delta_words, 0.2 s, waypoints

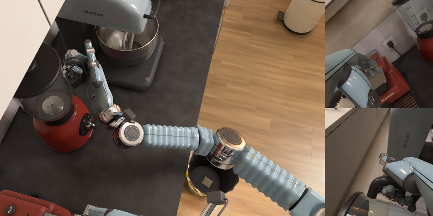R -233 608 410, -83 -55 -11, -11 -4 99, 0, tips 56 137 65, 23 74 74, 6 80 78, -13 78 72, -31 81 81. L -66 617 41, 0 100 0, 97 0 -25, 108, tips 16 -23 126, 25 -155 127, 6 -155 127, -11 -156 122, -28 -156 103. Camera 1847, 2 90 43, 100 -2 0

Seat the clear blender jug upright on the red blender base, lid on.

R left 4 down 9 near 1 tipnear 1t499500500i500500499m500500501r500500500l500500500 L right 2 tipaway 0
